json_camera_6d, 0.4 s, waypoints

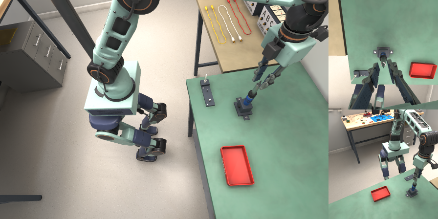R 329 -100 563, 10 46 88, 38 80 -46, 26. Base. Camera 696, -11 -46 -88
{"arm": {"position": [0.329, -0.100, 0.563], "rotation": [0.921, -0.379, 0.090, 0.376, 0.804, -0.462], "gripper": 0.026}, "base": [0.000, 0.000, 0.000]}

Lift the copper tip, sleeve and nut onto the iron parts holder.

{"arm": {"position": [0.329, -0.100, 0.561], "rotation": [0.987, -0.158, -0.033, 0.125, 0.875, -0.468], "gripper": 0.026}, "base": [0.000, 0.000, 0.000]}
